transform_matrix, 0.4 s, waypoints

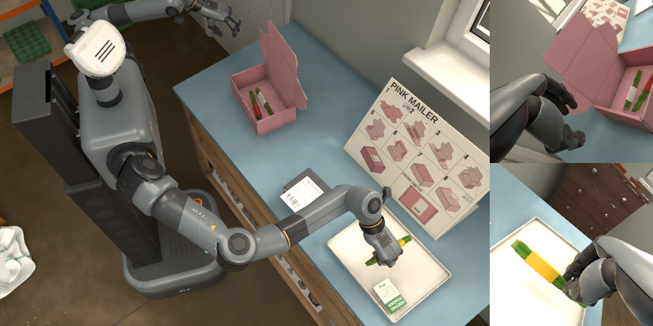R 673 -474 82, 0 0 -100, 37 -93 -1, 0, tips 16 39 122, 24 54 124, 6 52 124, -13 42 57. L 423 384 223, 25 1 -97, -88 42 -22, 38, tips 17 -20 123, 26 -74 125, 6 -74 124, -13 -40 67. Base. Camera 279 -788 1288, 6 51 -86, 97 -24 -7
right matrix: 0.930 0.367 -0.002 0.673 0.367 -0.930 0.005 -0.474 0.000 -0.005 -1.000 0.082; gripper: 0.000; thumb: 0.016 0.039 0.122; index: 0.024 0.054 0.124; middle: 0.006 0.052 0.124; ring: -0.013 0.042 0.057
left matrix: -0.405 -0.880 0.248 0.423 -0.908 0.419 0.005 0.384 -0.109 -0.223 -0.969 0.223; gripper: 0.038; thumb: 0.017 -0.020 0.123; index: 0.026 -0.074 0.125; middle: 0.006 -0.074 0.124; ring: -0.013 -0.040 0.067
base: 0.000 0.000 0.000

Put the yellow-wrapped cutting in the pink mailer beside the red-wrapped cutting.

right matrix: 0.880 0.473 -0.026 0.655 0.474 -0.880 0.024 -0.425 -0.011 -0.034 -0.999 0.136; thumb: 0.022 0.072 0.105; index: 0.022 0.035 0.115; middle: 0.006 0.035 0.114; ring: -0.013 0.042 0.056
left matrix: -0.405 -0.880 0.248 0.423 -0.908 0.419 0.005 0.384 -0.108 -0.224 -0.969 0.223; thumb: 0.016 -0.020 0.123
